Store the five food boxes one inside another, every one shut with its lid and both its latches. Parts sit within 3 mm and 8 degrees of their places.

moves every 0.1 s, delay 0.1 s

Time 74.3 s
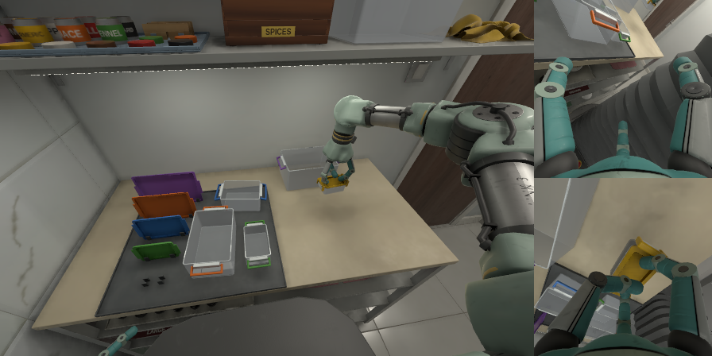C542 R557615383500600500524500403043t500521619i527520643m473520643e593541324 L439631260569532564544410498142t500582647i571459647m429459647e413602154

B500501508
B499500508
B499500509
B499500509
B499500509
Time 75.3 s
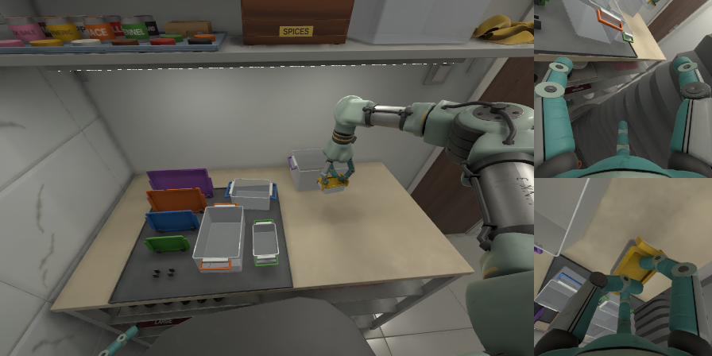C542 R557615383500600500524500403043t500521620i527520643m473520643e593541324 L439631260569532564544410498142t500582647i571459647m429459647e413602154

B499501509
B499500509
B499500508
B499500508
B499500508
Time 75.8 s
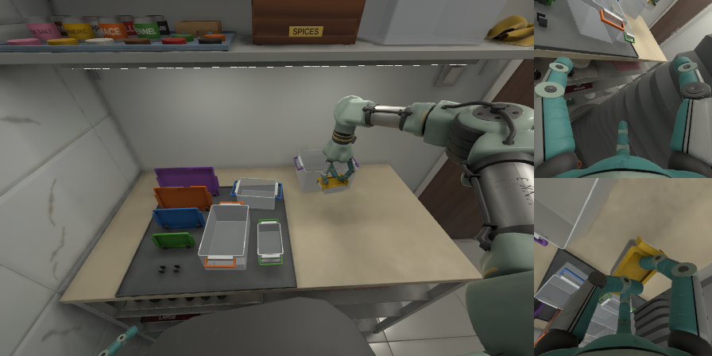C542 R557615383500600500524500403043t500521620i527520643m473520643e593541324 L439631260569532564544410498142t500582647i571459647m429459647e414602154

B499500508
B499500507
B499500506
B500500505
B500501504
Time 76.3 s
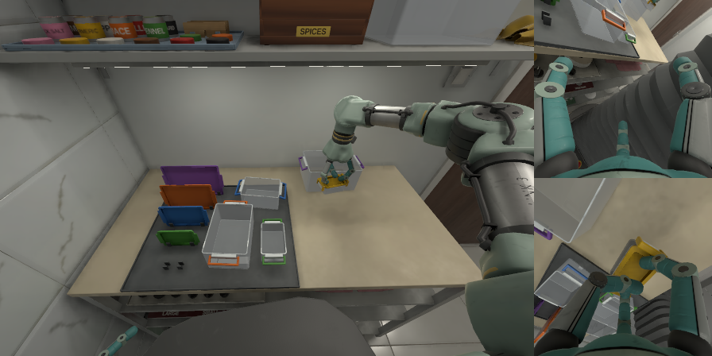C542 R557615383500600500524500403043t500521619i527520643m473520643e593541324 L439631260569532564544410498142t500582647i571459647m429459647e414602154

B500501504
B499500503
B499500503
hold
hold
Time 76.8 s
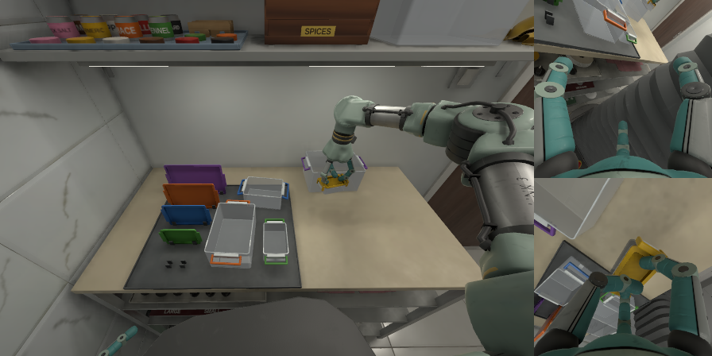C542 R557615383500600500524500403043t500521619i527520643m473520643e593541324 L439631260569532564544410498142t500582647i571459647m429459647e414602154

hold
B500500501
hold
B500500502
B500500503
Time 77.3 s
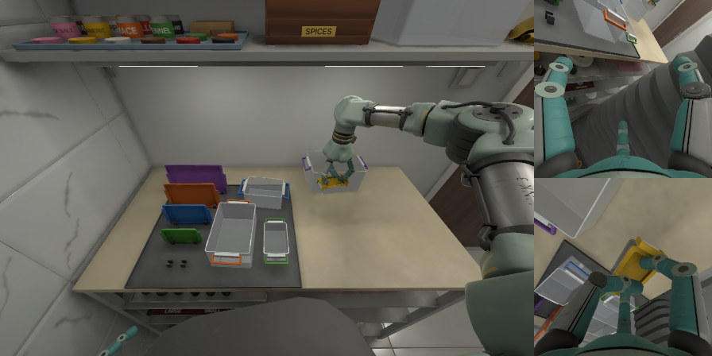C542 R557615383500600500524500403043t500521620i527520643m473520643e593541324 L439631260569532564544410498142t500582647i571459647m429459647e413602154

B500500504
B500500505
B499500506
B499500506
B499500506
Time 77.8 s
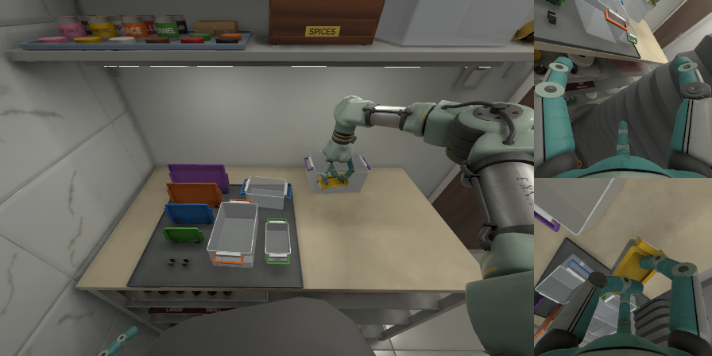C542 R557615383500600500524500403043t500521619i527520643m473520643e593541324 L439631260569532564544410498142t500582647i571459647m429459647e413602154

B499500507
B499500508
B499500508
B499500508
B499500508
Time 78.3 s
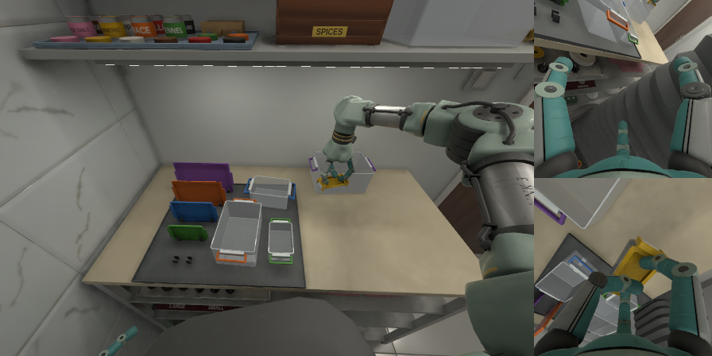C542 R557615383500600500524500403043t500521619i527520643m473520643e593541324 L439631260569532564544410498142t500582647i571459647m429459647e414602154

B499501509
B499501509
B499500510
B499500510
B499500510
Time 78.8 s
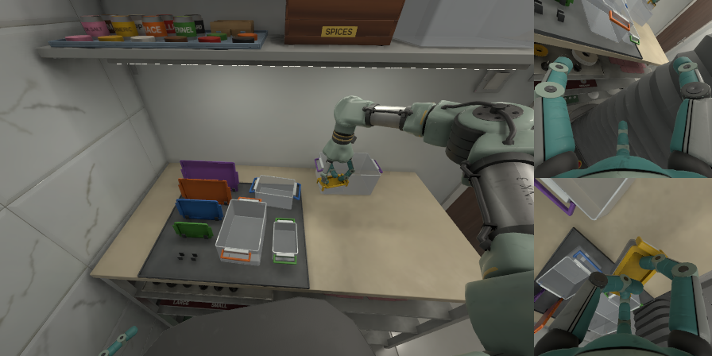C542 R557615383500600500524500403043t500521620i527520643m473520643e593541324 L439631260569532564544410498142t500582647i571459647m429459647e414602154

B499500509
B499500509
B499500509
B499500509
B499500508
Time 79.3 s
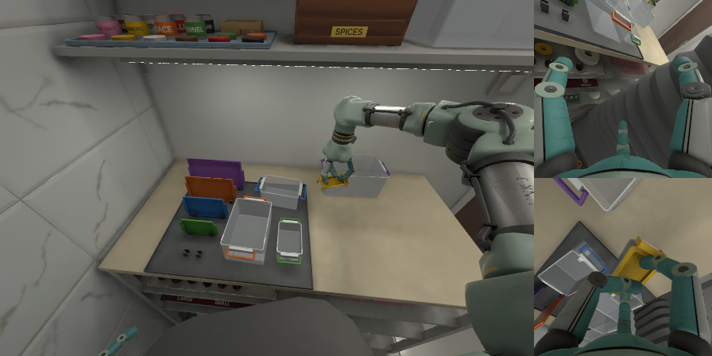C542 R557615383500600500524500403043t500521620i527520643m473520643e593541324 L439631260569532564544410498142t500582647i571459647m429459647e413602154

B499501508
B499501508
B500500507
B500500506
B499500506
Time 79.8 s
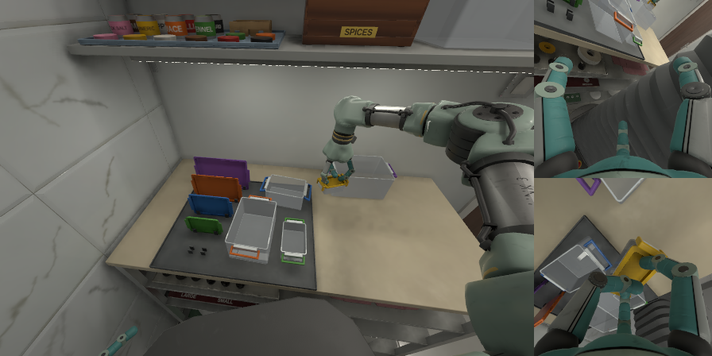C542 R557615383500600500524500403043t500521619i527520643m473520643e593541324 L439631260569532564544410498142t500582647i571459647m429459647e414602154

B499500506
B500500505
B500500504
hold
B499500502
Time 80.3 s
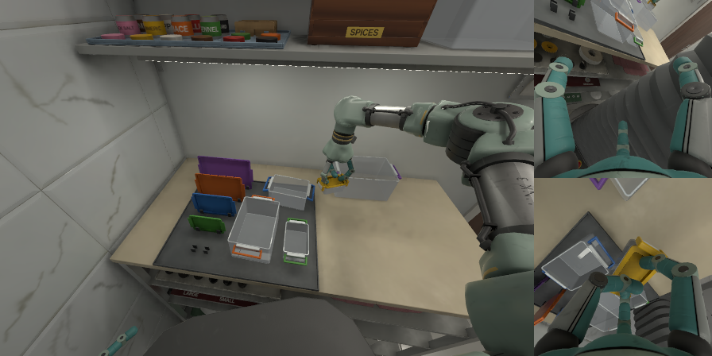C542 R557615383500600500524500403043t500521619i527520643m473520643e593541324 L439631260569532564544410498142t500582647i571459647m429459647e413602154

hold
hold
B500500501
hold
B500500502
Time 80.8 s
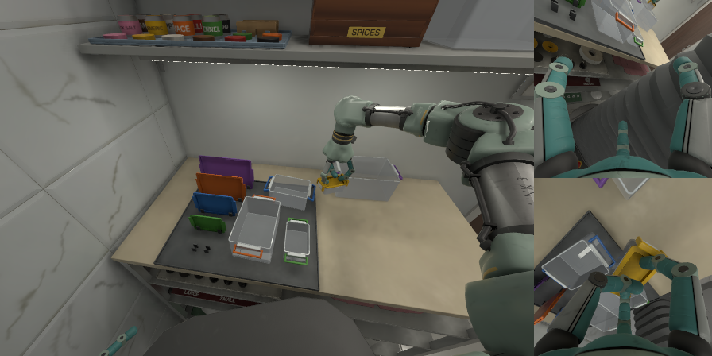C542 R557615383500600500524500403043t500521620i527520643m473520643e593541324 L439631260569532564544410498142t500582647i571459647m429459647e413602154

B500500502
B500500503
B500500504
B499500505
B499500505
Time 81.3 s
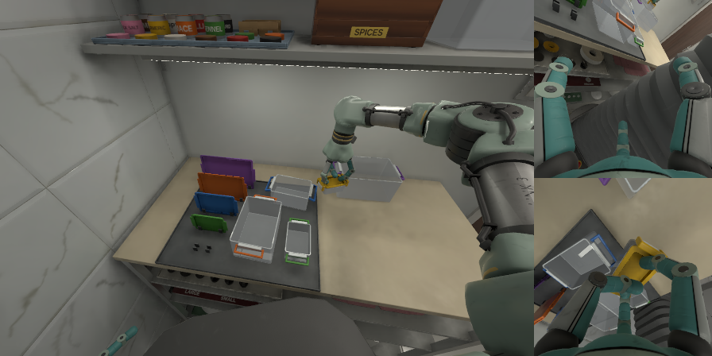C542 R557615383500600500524500403043t500521619i527520643m473520643e593541324 L439631260569532564544410498142t500582647i571459647m429459647e413602154

B499500506
B500501507
B499501507
B499500507
B499500508
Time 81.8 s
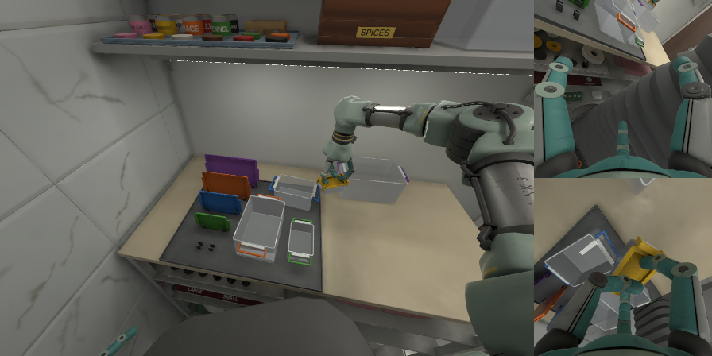C542 R557615383500600500524500403043t500521619i527520643m473520643e593541324 L439631260569533564544410498142t500582647i571459647m429459647e413602154

B499500509
B499500509
B499500509
B499500509
B499500509
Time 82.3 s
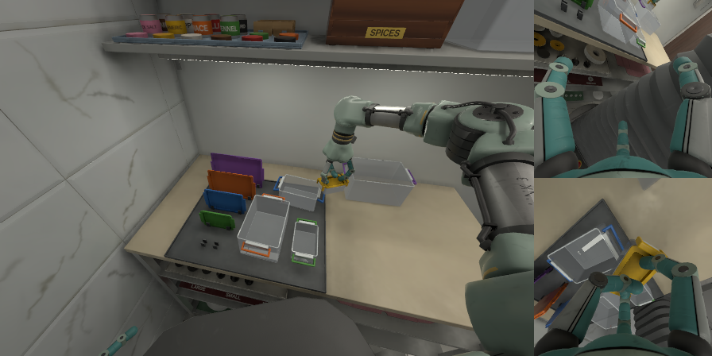C542 R557615383500600500524500403043t500521620i527520643m473520643e593541324 L439631260569532564544410498142t500582647i571459647m429459647e414602154

B499500509
B499501509
B499501510
B499500510
B499500509
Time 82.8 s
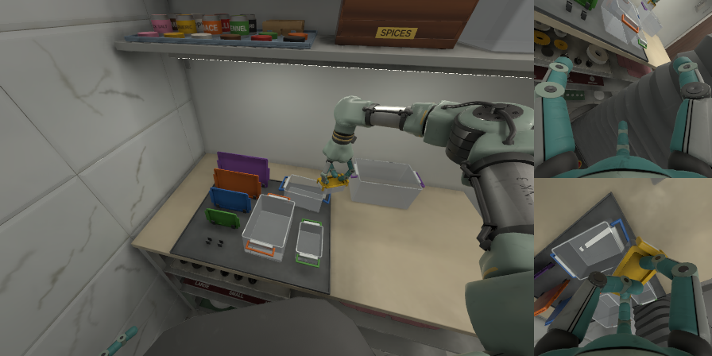C542 R557615383500600500524500403043t500521619i527520643m473520643e592541324 L439631260569533564544410498142t500582647i571459647m429459647e413602154

B499500508
B499500508
B499500508
B499500508
B499500507
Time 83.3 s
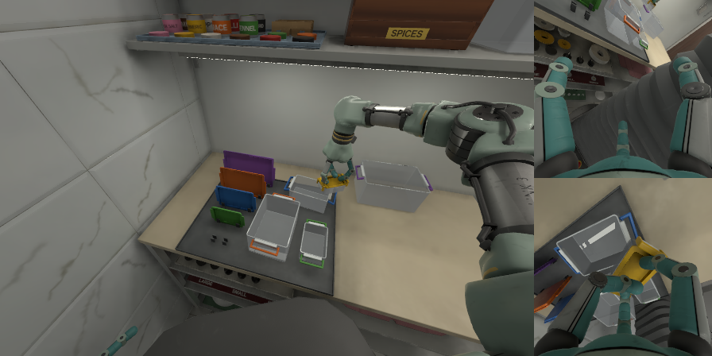C542 R557615383500600500524500403043t500521619i527520643m473520643e593541324 L439631260569532564544410498142t500582647i571459647m429459647e413602154

B500500506
B500501506
B500501505
B499500505
B499500504
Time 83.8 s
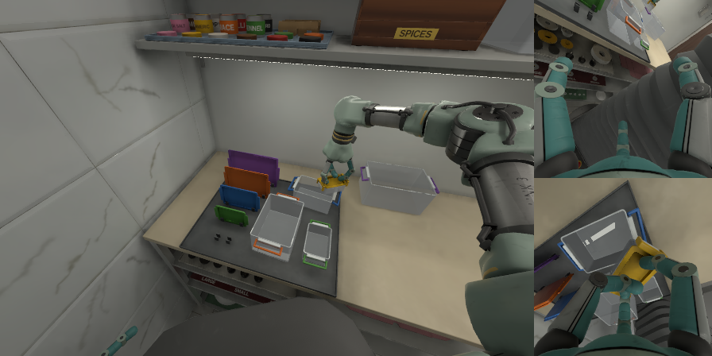C542 R557616383500600500524500403043t500521619i527520643m473520643e593541324 L439631260569533564544410498142t500582647i571459647m429459647e413602154

hold
B500500502
hold
hold
hold
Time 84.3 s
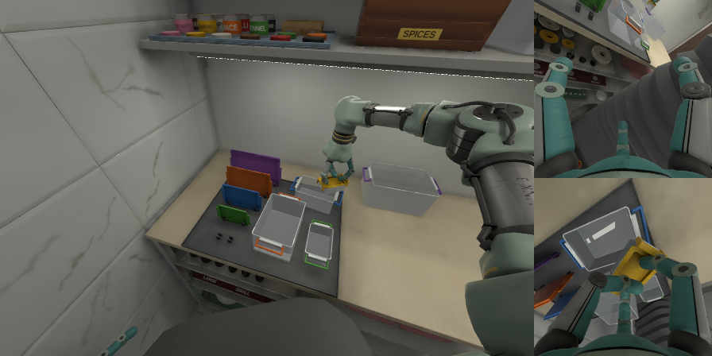C542 R557615383500600500524500403043t500521620i527520643m473520643e593541324 L439631260569532564544410498142t500582647i571459647m429459647e413602154

B500500501
B500500502
B500500503
B499500503
B499500504
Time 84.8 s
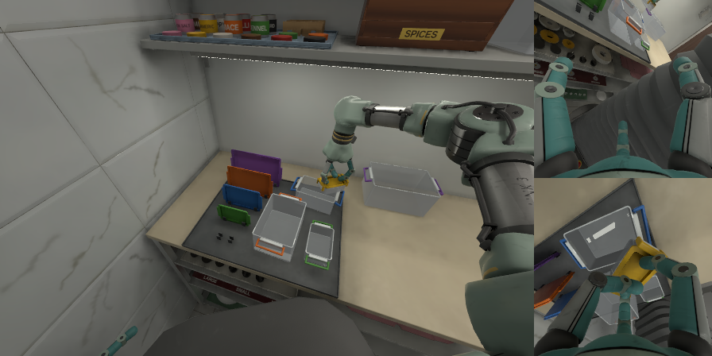C542 R557615383500600500524500403043t500521619i527520643m473520643e593541324 L439631260569532564544410498142t500582647i571459647m429459647e413602154

B499500505
B500500506
B499500506
B499500507
B499501507
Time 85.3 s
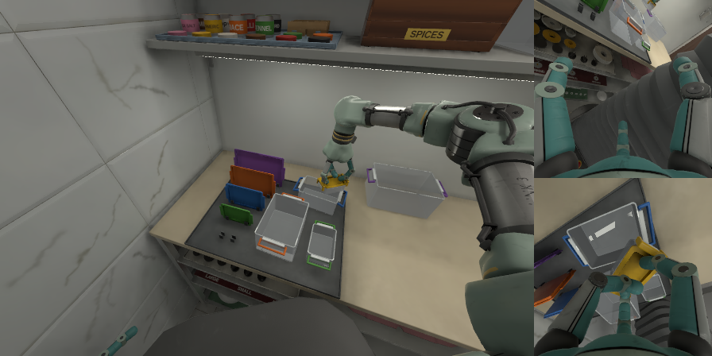C542 R557615383500600500524500403043t500521619i527520643m473520643e593541324 L439631260569532564544410498142t500582647i571459647m429459647e414602154

B500501508
B499500508
B499500509
B499500509
B499500509
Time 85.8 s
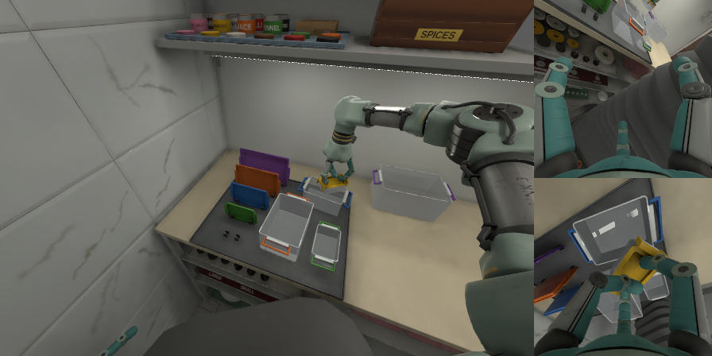C542 R557615383500600500524500403043t500521620i527520643m473520643e593541324 L439631260569532564544410498142t500582647i571459647m429459647e414602154

B499500509
B499500509
B499500509
B499500509
B499501510
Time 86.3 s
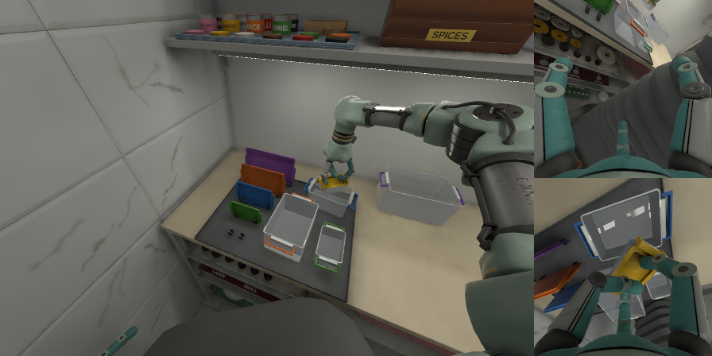C542 R557615383500600500524500403043t500521619i527520643m473520643e593541324 L439631260569532564544410498142t500582647i571459647m429459647e414602154

B499501510
B499500509
B499500508
B499500508
B499500508
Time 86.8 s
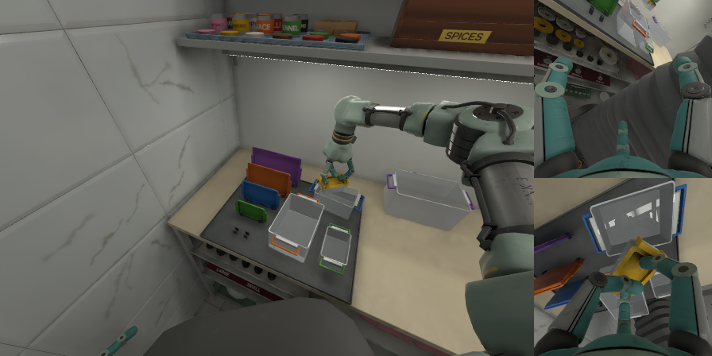C542 R557615383500600500524500403043t500521619i527520643m473520643e593541324 L439631260569532564544410498142t500582647i571459647m429459647e414602154

B499500507
B499500506
B499500506
B500500506
B500501505
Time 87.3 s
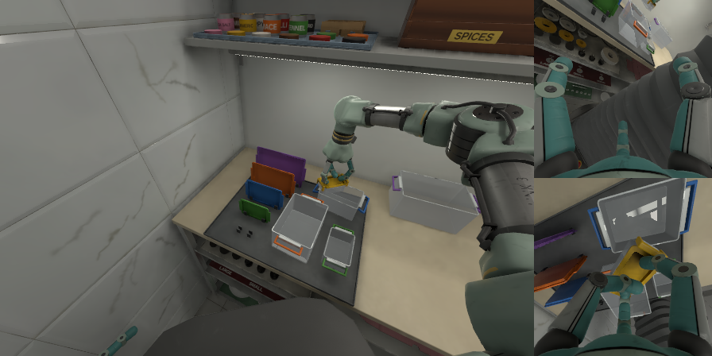C542 R557615383500600500524500403043t500521619i527520643m473520643e593541324 L439631260569532564544410498142t500582647i571459647m429459647e414602154

B500501504
hold
B500500502
hold
hold
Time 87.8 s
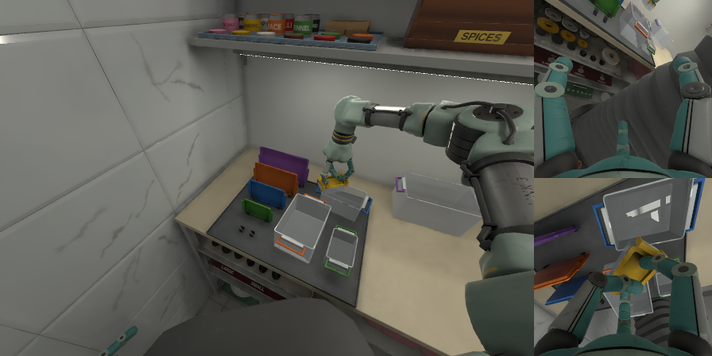C542 R557615383500600500524500403043t500521620i527520643m473520643e593541324 L439631260569532564544410498142t500582647i571459647m429459647e414602154

B499500502
B499500504
B499500504
hold
hold
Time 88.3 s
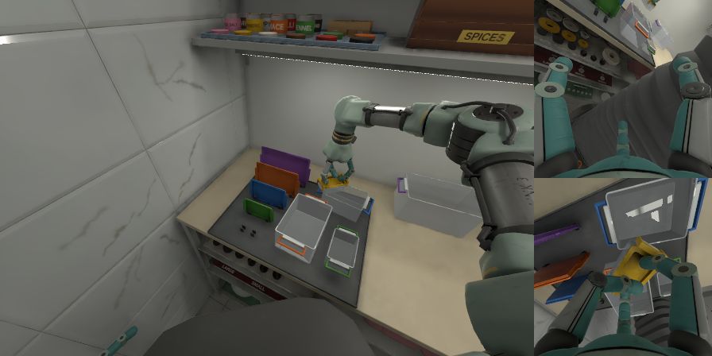C542 R557615383500600500524500403043t500521619i527520643m473520643e593541324 L439631260569532564544410498142t500582647i571459647m429459647e413602154

hold
hold
R500495493500496500500
R500491486500491500500
R500488474500485500500
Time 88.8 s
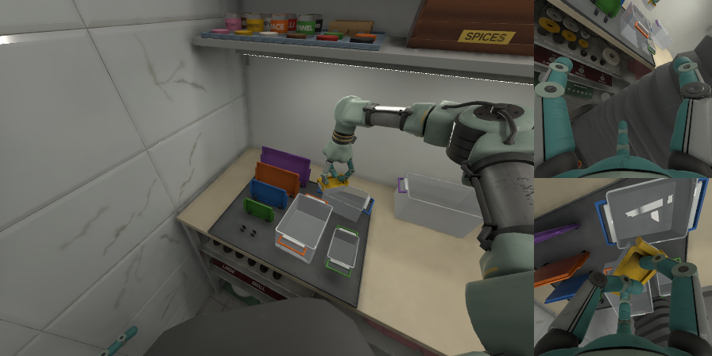C542 R557615382500600500526500403043t500521619i527520643m473520643e593541324 L439631260569532564544410498142t500582647i571459647m429459647e413602154

R501489463500480500500
R501495452500477500500
R501502444500475500500
R501509438500474500500e533504477
R500514435499474500500e531506477
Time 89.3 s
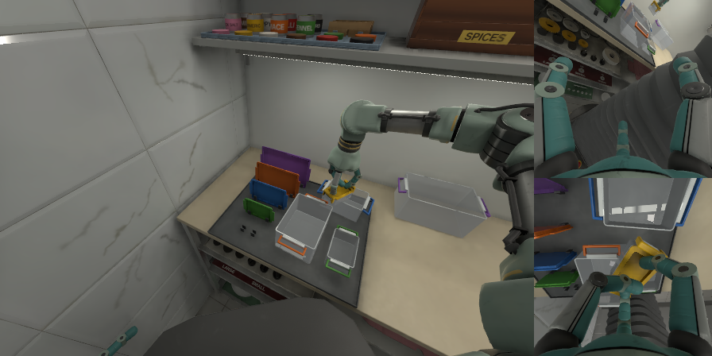C542 R557613367501600501552500414043t500521620i527520643m473520643e604540318 L439631260569532564544410498142t500582647i571459647m429459647e413602154

R500517435499474500500e530509477
R500521437499474500500e525512480
R500526442499474500500
R500530449499475500500
R500529460499479501500
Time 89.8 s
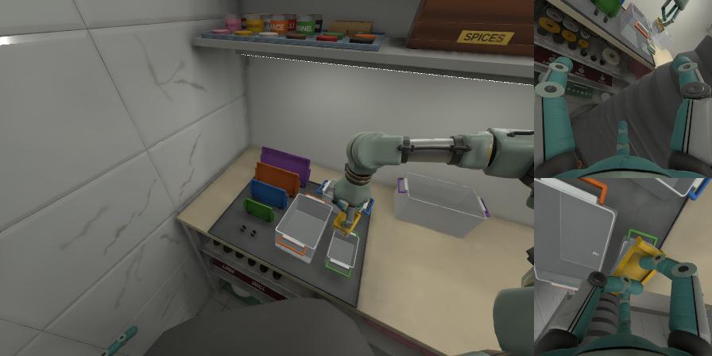C542 R557622343501600501579500438043t500521620i527520643m473520643e615544309 L439631260569532564544410498142t500582647i571459647m429459647e413602155

R500525471499484501500
R500516483500490501500
hold
R500502496500498500500
hold
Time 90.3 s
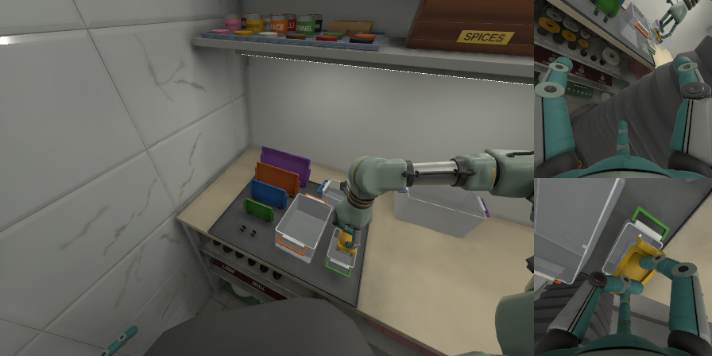C542 R557630333500600500589500453043t500521619i527520643m473520643e618550306 L439631261569533564544410498142t500582647i571459647m429459647e413602155

hold
hold
R499505499
R498512499
R498521499
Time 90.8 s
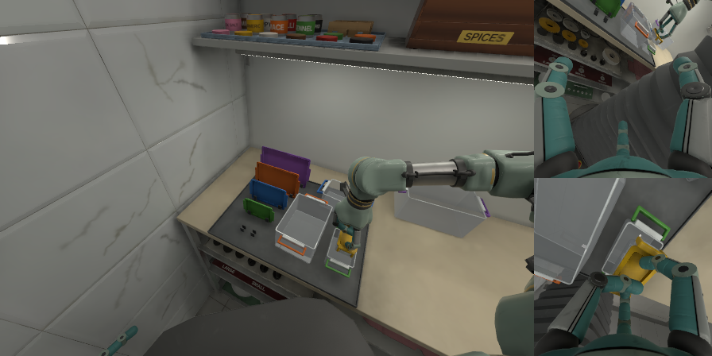C542 R557631333500600500589500454043t500521619i527520643m473520643e618550306 L439631261569532564544410498142t500582647i571459647m429459647e413602155

R499526499
R499528499
R499527499
R500522499
R500517499
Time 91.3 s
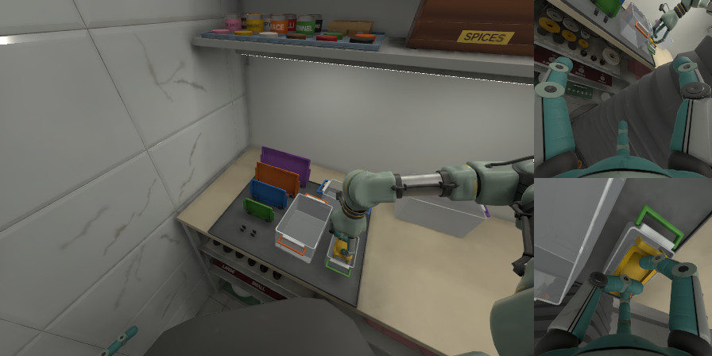C542 R557641333500600500589500454043t500521620i527520643m473520643e617555308 L439631261569533564544410498142t500582647i571459647m429459647e413602155

R500512499
R500508499
R500504499
R500502499
R500500499
